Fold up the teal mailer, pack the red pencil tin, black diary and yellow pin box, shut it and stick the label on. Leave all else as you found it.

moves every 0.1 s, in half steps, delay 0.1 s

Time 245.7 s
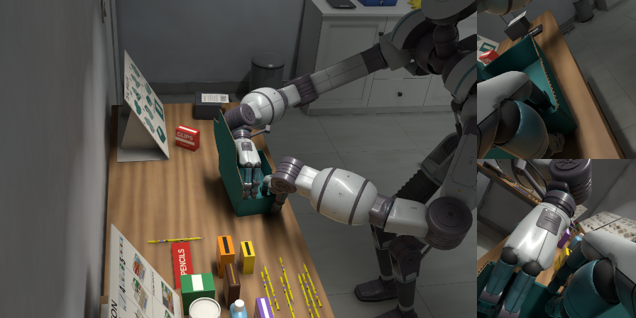C534 R527766594504593463511463408008t522546654i530577657m505573656e580741729 L548782593500600499529500404010t523444650i529414654m506413653e652727517

Ri499487496m500498498 Li500498500m500499500
Ri499486495m500498498 Lm500501500
Ri499485495 Li500502500m500502500
Ri500486495m500499500 Lt499505501m500502500
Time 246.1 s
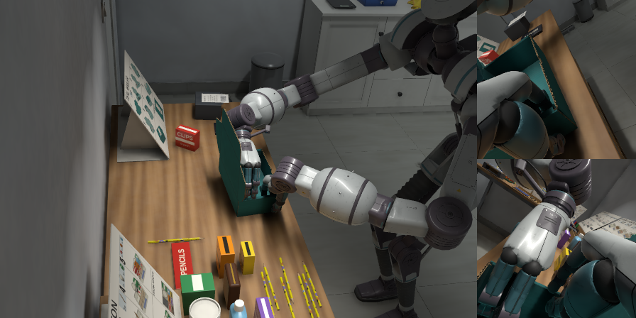C534 R527766594504593463511463408005t522546654i529573655m506571654e580742729 L548782593500600499529500404014t523445649i529410654m506411653e651727517

Ri500488496 Lt499513503i500502500m500501501
Lt498518503i500502500m500501501
Rm500503502 Lt499516503m500501501
Li500502500m500502500
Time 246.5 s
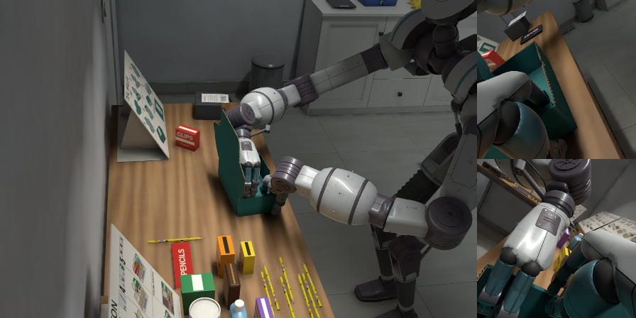C534 R527766594504593463511463408002t522546654i530570654m506568653e580741729 L547782593500600499529500404027t522459652i529413654m506412654e651727517

Rm500504502 Lt500505501
Li501502500
Ri500490497m500505502 Lm500501500
L493504496
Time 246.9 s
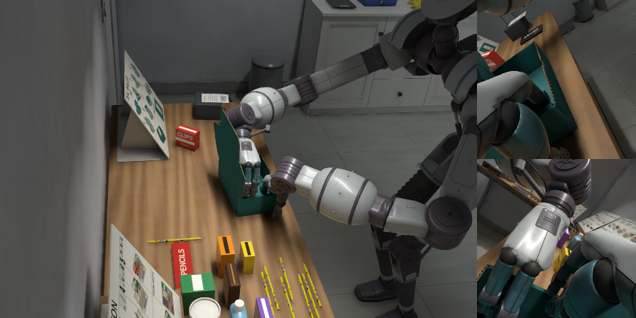C534 R527766594504593463511463408002t522546654i530570654m506568653e580741729 L547782593500600499529500404032t521466653i530414655m506413654e651727517

Rm500506502 L493506496i500502500
Rm500505502
hold
Ri499489497m500505503
hold
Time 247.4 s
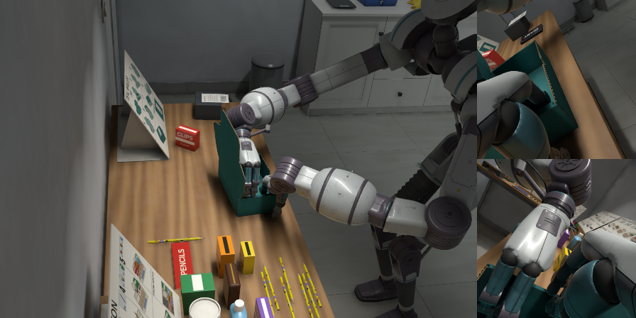C534 R527766594504593463511463408004t522546654i530570655m506570654e580741729 L547782593500600499529500404032t521466653i530415655m506413654e651728517

R500534500 L495504497t500505500i499497500m499496500
R500524500m499505502 Lt500509500i499492500m500492500
R499512498 Lt500512500i499487500m500489500
R499502498i500489496 Lt500512500i500487500m500489500
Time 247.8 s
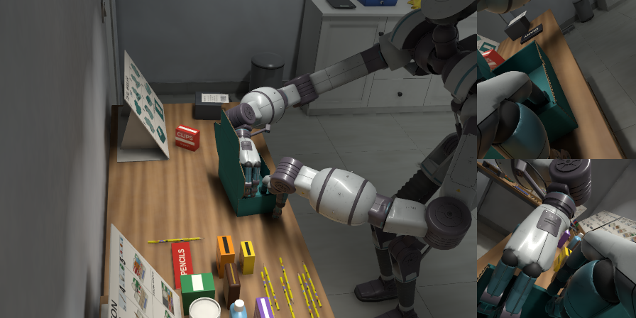C534 R527766594504593464511463408004t522546654i530570655m506570654e580741729 L547782593500600499529500404040t521470653i529411655m506410654e651728517

R500492500 Lt500512500i501489500m500489500
R501482502e490482503 Lt500511500i501490500m500489500
R500476506i500501500m500500501e489480507 Lt500508500i500494500m500493500
R496474516i500507502m501497499 Li500498500m500498500
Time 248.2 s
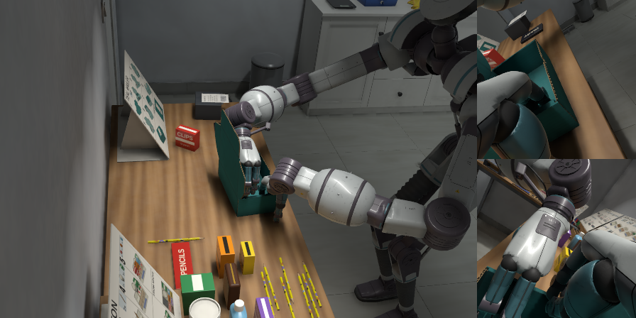C534 R527764594504594466511465407002t521545654i530562652m505574656e578739729 L546782592500600500529500404069t521485653i530396655m506395654e651728517

R492478531i500508502m501496498 Lm500501500
R484474550500498500500 Lm500502500
R482476563
R481476567
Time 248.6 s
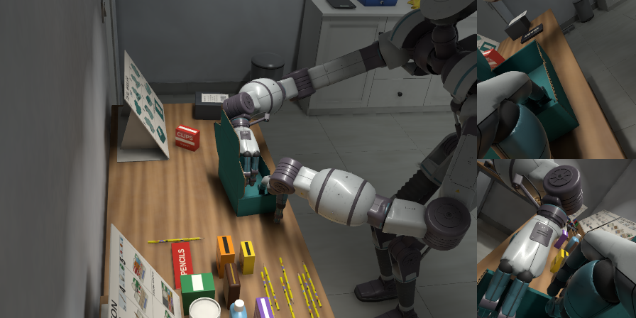C534 R525758601504594466512466407004t521546654i530569654m506571655e578736734 L546782592500600500529500404076t521489653i530394655m506393654e651727517

R481476567
R481476567500498500500e502482545
R482478563
R483480559
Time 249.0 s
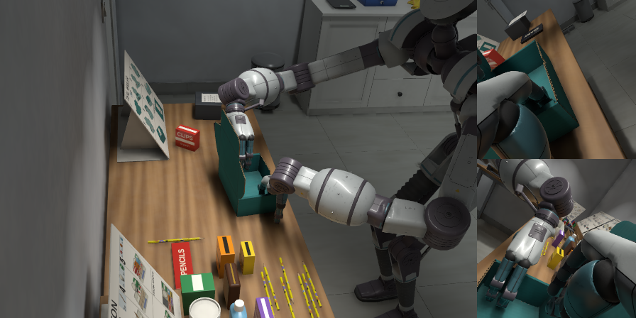C534 R521752615504594466513465407004t521546654i530570654m506571654e578734744 L546782593500600500529500404075t521490653i530394655m506394654e651727517

R488486540
R494492518
hold
hold
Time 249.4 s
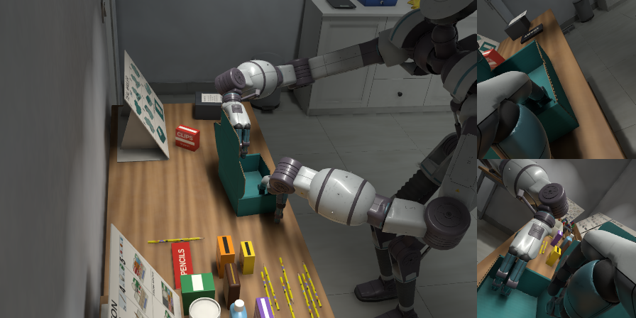C534 R519749624504594466513465407004t521546654i530570654m506571654e579732749 L546782593500600499529500404075t521490653i530394655m506394654e651727517

hold
hold
hold
R500502500 L503498503
hold
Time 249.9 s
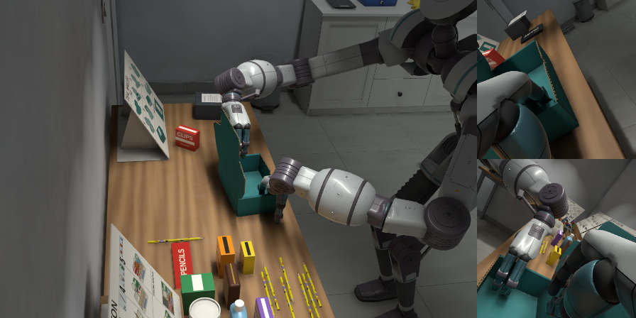C534 R518749624504594466513466407004t521546654i530570654m506571654e579732749 L546782593500600499529500404075t521490653i530394655m506394654e651727517

L502500501
hold
hold
hold
R502498524504508499500 L502474499
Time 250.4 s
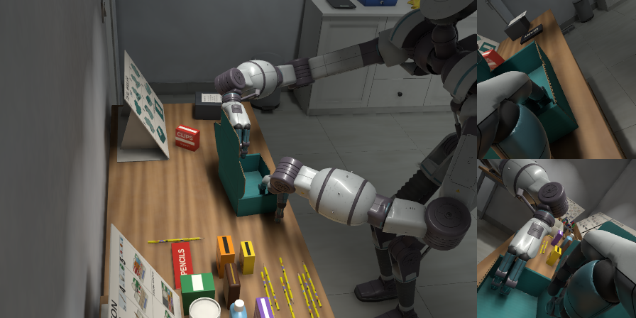C534 R518749624504594466513466407004t521546654i530570654m506571654e579732749 L547782593500600499529500404075t521490653i530394655m506394654e651727517

R503494549506518498500 L502448501e497476488
R505488573508526498500 L503430503e494468485
R508488585510530497500 L505426503e494470487
R508488591510534497500 L499418498502498499500e493470489
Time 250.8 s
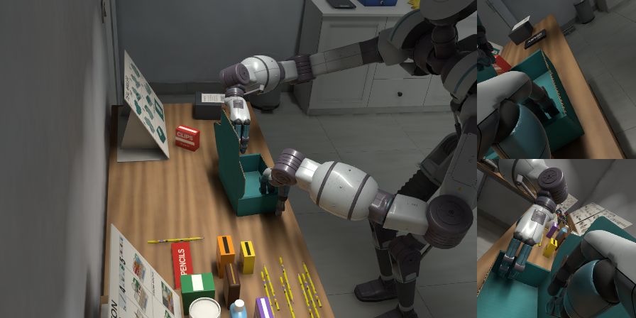C534 R519748636501596470498470404004t521546654i530570654m506571654e584729765 L547771593500600499530499404075t521490653i530394655m506394654e650722514

R508490591510536497500 L493416489502494499500e493466489
R508490593511534495500 L487416476500486500500
R506488594511534495500 L483414461500478500500
R506488592512534497500e541460576 L497434435499472498500
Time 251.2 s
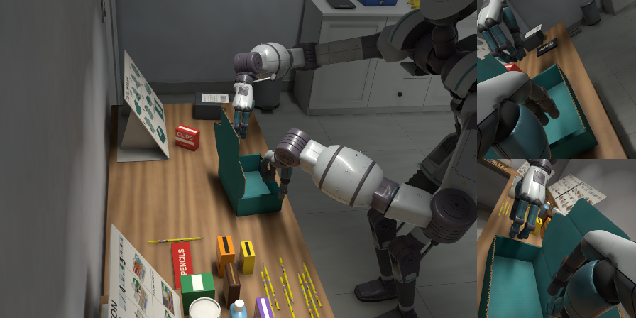C534 R520746654497597477476477406004t521546654i530570654m506571654e590724779 L546755591499600500535500406075t521490653i530394655m506394654e650716512

R506488592512534497500e540456572 L514458413502468499500
R507486589512534497500 L527478402502468501500
R508490585512534497500 L534492402500468500500
R505490573510528497500 L522498403500466500500
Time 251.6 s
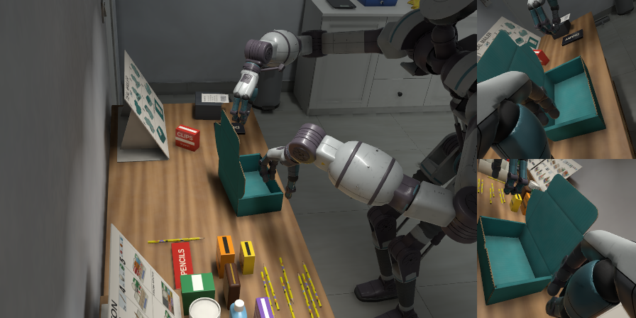C534 R522743674495599487451486414004t521546654i530570654m506571654e600715795 L548744574499600501555501416075t521490653i530394655m506394654e661710505

R503494559508522498500 L503500410500464500500e557474474
R501498533506512498500 L475502424500464500500
L450502437498464501500
R496502501 L424504450498464501500
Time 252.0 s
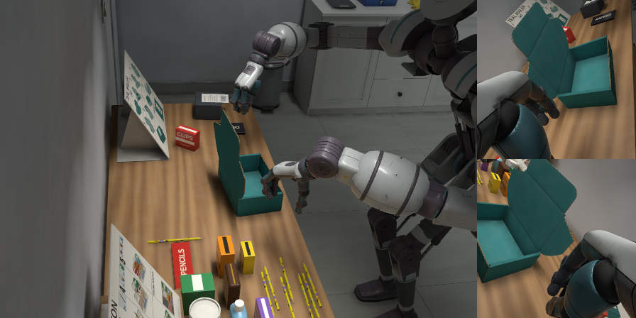C534 R523741687494600493437491423004t521546654i530570654m506571654e606710803 L547744553499600501577501436075t521490653i530394655m506394654e672705500

L405502463500466500500
L398500474500468500500
L398500476499468502500e425504530
L398500476497468503500e426498532
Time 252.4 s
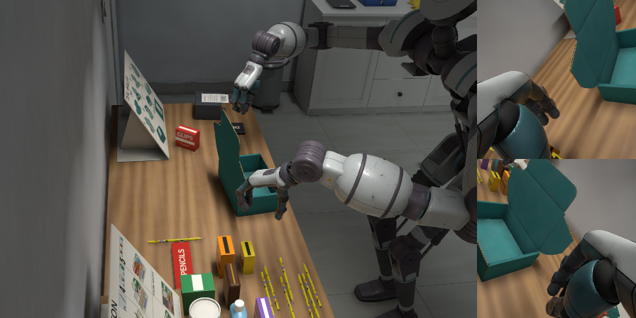C534 R522742687494600493438491422004t521546654i530570654m506571654e605710803 L530744546500600501589501455075t521490653i530394655m506394654e661707504

L398500476497468503500e423496537
L396500476499468502500
L396502476499468502500
L396506476497468503500
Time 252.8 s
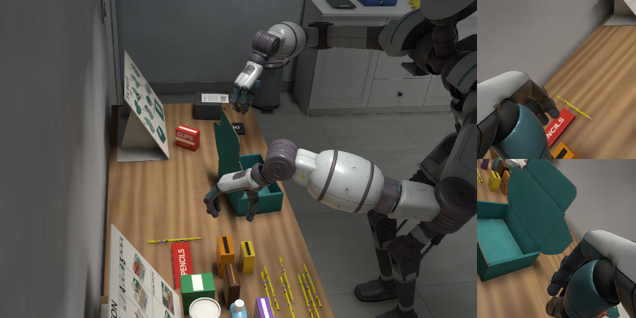C534 R522741687494600494438491422004t521546654i530570654m506571654e605710803 L506744539500600502598501481075t521490653i530394655m506394654e640706515

R500500500 L398512476497468503500
L406530473497468503500
L420552472497470503500
L441572472497474503500e455510547
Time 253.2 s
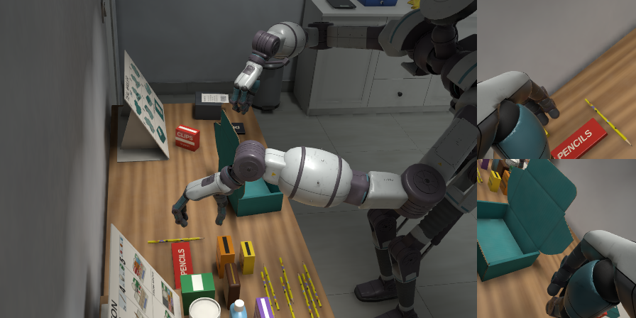C534 R522742687494600494438491422004t521546654i530570654m506571654e605710803 L485748533499600501600501504075t521490653i530394655m506394654e623706527

L463584477497480503500e470518535
L482580486
L495568495
L499536502
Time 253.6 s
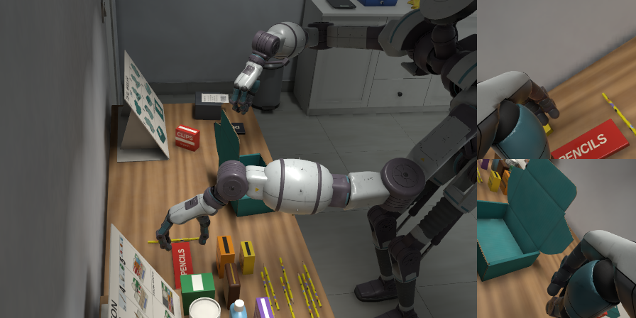C534 R522742687494600494438491422004t521546654i530570654m506571654e605710803 L478765528499600501599501516075t521490653i530394655m506394654e619711534

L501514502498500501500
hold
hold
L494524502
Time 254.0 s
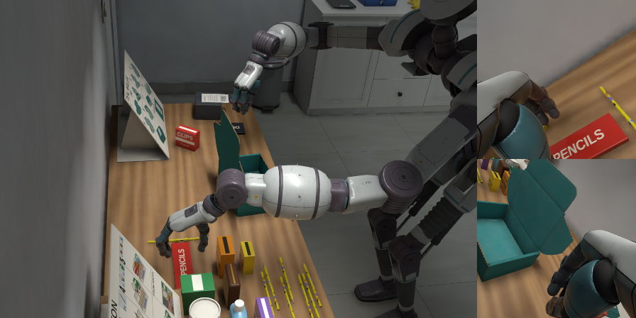C534 R522741687494600493438491422004t521546654i530570654m506571654e605710803 L478768528498600500599502516075t521490653i530394655m506394654e619711534

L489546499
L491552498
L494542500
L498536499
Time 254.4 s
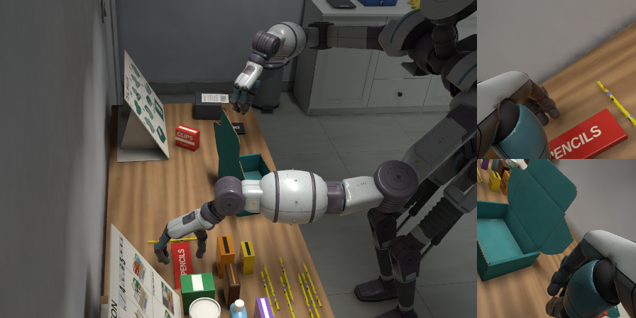C534 R522742687494600493438491422004t521546654i530570654m506571654e605710803 L476775528498600500599502516075t521490653i530394655m506394654e617714537

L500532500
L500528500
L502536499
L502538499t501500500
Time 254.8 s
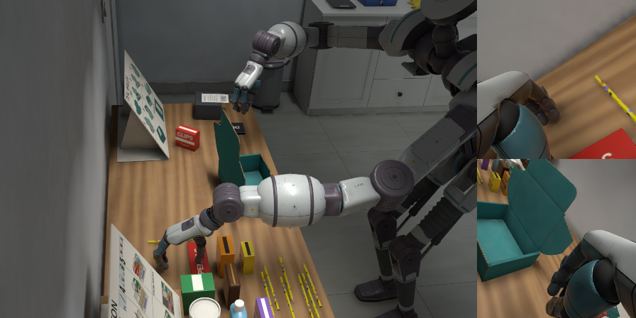C534 R523741687494600493438491422004t521546654i530570654m506571654e605710802 L476779528498600500599502516075t521490653i530394655m506394654e616715540

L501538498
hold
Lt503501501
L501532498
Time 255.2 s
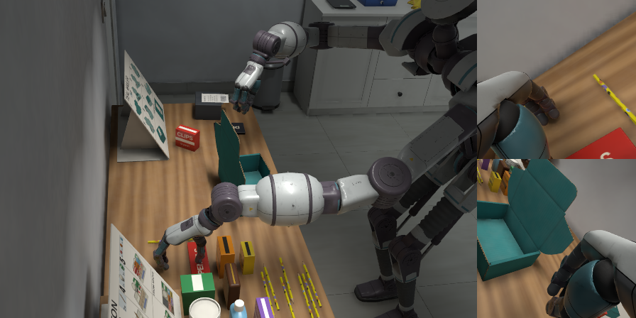C534 R523741687494600493438491422004t521546654i530570654m506571654e606710803 L476780529501600500599499516075t520489653i530394655m506394654e614715542

L501512498
L501490498t504502501
L515474500e536498457
L532462502t501501500
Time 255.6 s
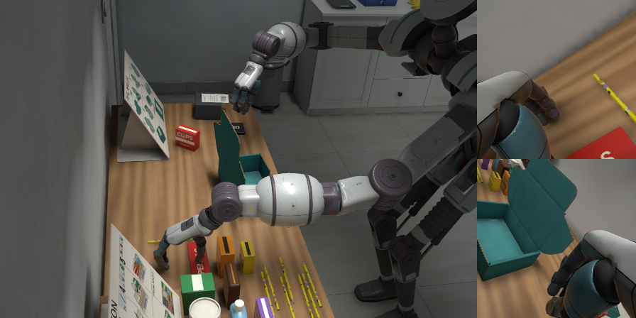C534 R522742687494600493438491422004t521546654i530570654m506571654e605710803 L476779529500600500599500516075t522489653i530394655m506394654e616715540

L551474505t499500500
L558494509t498500500
L538514504
L515528502
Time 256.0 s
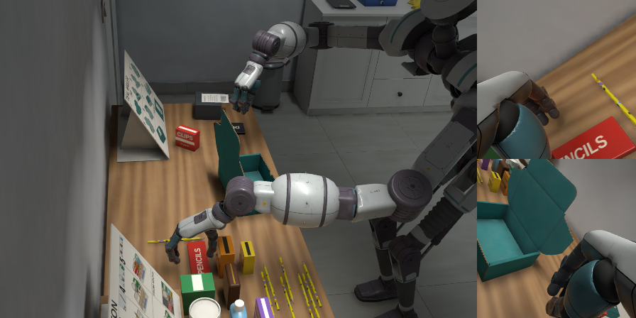C534 R523741687494600493438491422004t521546654i530570654m506571654e606710803 L486774530498600499599502516076t522490654i530394655m506394654e627716528

L503534503
L501532502
L500528500t499500499
L501526498
